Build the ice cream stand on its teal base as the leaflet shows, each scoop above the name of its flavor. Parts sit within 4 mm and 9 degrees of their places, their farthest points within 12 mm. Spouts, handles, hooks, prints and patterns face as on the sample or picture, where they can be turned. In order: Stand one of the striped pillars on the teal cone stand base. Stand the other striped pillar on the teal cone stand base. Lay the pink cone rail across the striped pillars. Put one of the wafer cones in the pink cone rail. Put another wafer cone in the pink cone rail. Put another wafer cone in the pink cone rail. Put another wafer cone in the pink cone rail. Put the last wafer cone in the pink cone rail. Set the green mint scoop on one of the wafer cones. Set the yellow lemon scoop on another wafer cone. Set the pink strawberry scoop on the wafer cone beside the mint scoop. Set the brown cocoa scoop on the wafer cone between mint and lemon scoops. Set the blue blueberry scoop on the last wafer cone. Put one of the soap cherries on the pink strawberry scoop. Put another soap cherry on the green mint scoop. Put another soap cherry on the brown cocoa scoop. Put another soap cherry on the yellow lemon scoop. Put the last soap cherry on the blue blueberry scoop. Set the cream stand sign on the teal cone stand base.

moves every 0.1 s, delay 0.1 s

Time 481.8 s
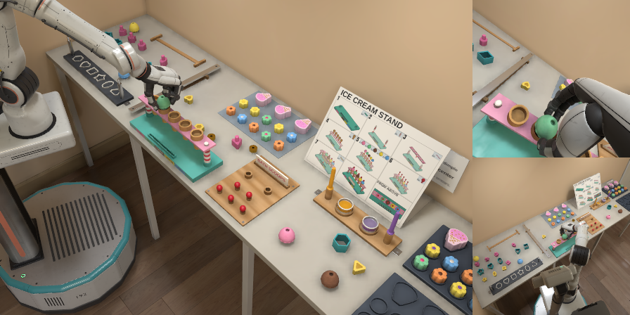C545 R429761586498600503575500567044t521531677i534597678m509594678r486560579l469560572e320646573

R500507500
hold
hold
hold
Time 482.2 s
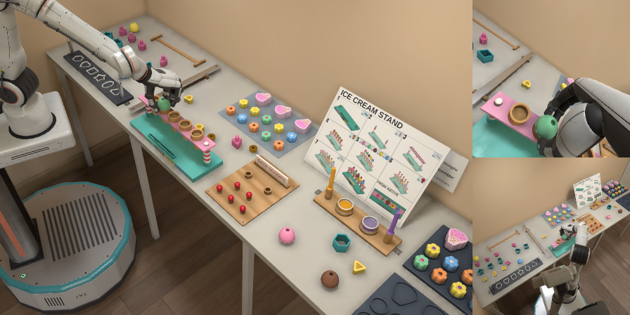C545 R429763586498600503575500567043t521530677i534597678m509594678r486560579l469560572e322646573

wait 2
Rt500507499i500496499m500498499
Rt500499500i500499500m500499500
Ri500501500m500501500
Rt500499500i500502500m500502500
Rt500499500i500503500m500503500
Rt500498500i500503500m500503500
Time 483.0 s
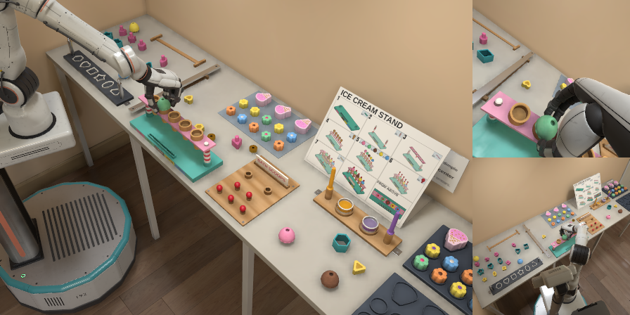C545 R429763586498600503575500566047t521528677i534598678m509595678r486560579l469560572e322646573

Rt500492500i500510500m500511500r500500504l501497503
Rt500488500i500514500m500516500r500498505l500498504
Rt500485500i500516500m500519500r500498510l501497508
Rt500491500l500499505
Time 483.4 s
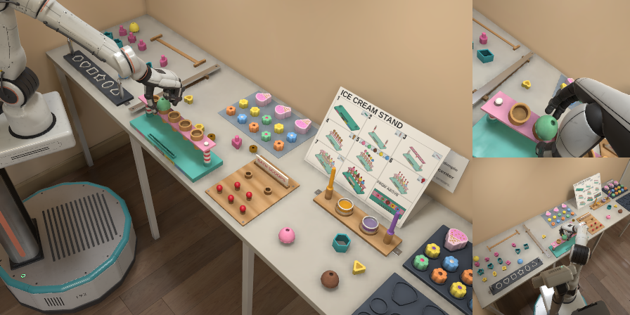C545 R429763586498600503575500566066t521521677i534609679m509607678r486559583l469557575e322646573

Rt501498500
Rr500500503l501500502
R499495500r500500503l501500502
R499486500l501500502
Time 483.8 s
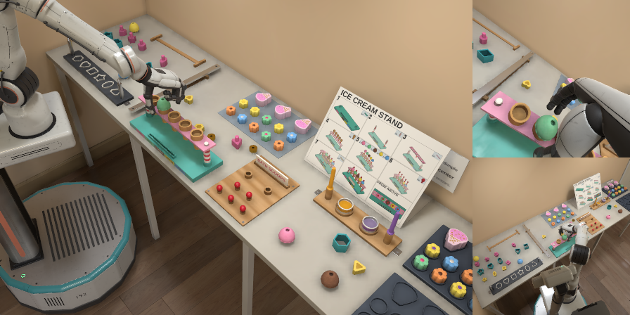C545 R429763586498600503575500566084t522513677i534619678m509619678r486558591l469556581e322646573

R498479504r500499502l500500502
R495477513
R491481527500499500500l500499502
R487489542500497500500l501499501
